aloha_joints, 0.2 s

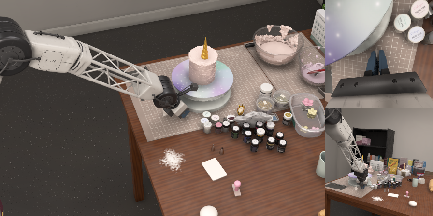R joints -10 16 25 91 12 16 -17, 952 171 26, 51 15 -85, 28 -96 0, 6. Camera 478 -1141 1405, 20 69 -70, 96 -29 -1
[-0.170, 0.278, 0.445, 1.585, 0.213, 0.284, -0.299, 0.07]

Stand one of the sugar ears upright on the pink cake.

[-0.170, 0.265, 0.442, 1.593, 0.207, 0.291, -0.294, 0.06]
